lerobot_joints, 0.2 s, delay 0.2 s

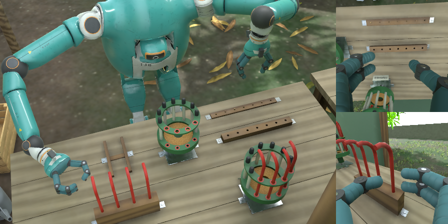R joints 58 85 -58 80 34 32 140, 657 -387 179, 81 58 -9, 59 -81 0, 26, tips 0 -22 130, 12 21 130, -12 21 130. L joints 95 80 -41 107 105 -113 -41, 453 287 292, 0 0 -100, 9 100 0, 56, tips 0 37 146, 12 -36 146, -12 -36 146. Torso joints 417. Base. Camera 1363 -259 1273, -63 16 -76, 28 96 -4
{"right_j1.pos": 57.6, "right_j2.pos": 85.5, "right_j3.pos": -57.7, "right_j4.pos": 80.1, "right_j5.pos": 34.5, "right_j6.pos": 32.4, "right_j7.pos": 140.3, "right_grip.pos": 21, "right_thumb_x.pos": 0.0, "right_thumb_y.pos": -22.4, "right_thumb_z.pos": 129.6, "right_index_x.pos": 11.5, "right_index_y.pos": 20.9, "right_index_z.pos": 130.3, "right_middle_x.pos": -11.5, "right_middle_y.pos": 20.9, "right_middle_z.pos": 130.3, "left_j1.pos": 95.3, "left_j2.pos": 79.7, "left_j3.pos": -41.3, "left_j4.pos": 106.8, "left_j5.pos": 104.5, "left_j6.pos": -112.6, "left_j7.pos": -41.0, "left_grip.pos": 44, "left_thumb_x.pos": 0.0, "left_thumb_y.pos": 37.3, "left_thumb_z.pos": 145.6, "left_index_x.pos": 11.5, "left_index_y.pos": -35.8, "left_index_z.pos": 146.2, "left_middle_x.pos": -11.5, "left_middle_y.pos": -36.0, "left_middle_z.pos": 146.5, "t1.pos": 416.8, "forward.pos": 0.0, "left.pos": 0.0, "turn_left.pos": 0.0}

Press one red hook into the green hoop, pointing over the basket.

{"right_j1.pos": 64.2, "right_j2.pos": 80.0, "right_j3.pos": -61.0, "right_j4.pos": 74.9, "right_j5.pos": 30.1, "right_j6.pos": 30.6, "right_j7.pos": 144.0, "right_grip.pos": 20, "right_thumb_x.pos": 0.0, "right_thumb_y.pos": -22.3, "right_thumb_z.pos": 129.7, "right_index_x.pos": 11.5, "right_index_y.pos": 21.0, "right_index_z.pos": 130.2, "right_middle_x.pos": -11.5, "right_middle_y.pos": 21.0, "right_middle_z.pos": 130.2, "left_j1.pos": 95.2, "left_j2.pos": 79.7, "left_j3.pos": -41.3, "left_j4.pos": 106.8, "left_j5.pos": 104.5, "left_j6.pos": -112.6, "left_j7.pos": -41.0, "left_grip.pos": 45, "left_thumb_x.pos": 0.0, "left_thumb_y.pos": 37.6, "left_thumb_z.pos": 145.7, "left_index_x.pos": 11.5, "left_index_y.pos": -35.9, "left_index_z.pos": 146.2, "left_middle_x.pos": -11.5, "left_middle_y.pos": -36.2, "left_middle_z.pos": 146.5, "t1.pos": 416.8, "forward.pos": 0.0, "left.pos": 0.0, "turn_left.pos": 0.0}
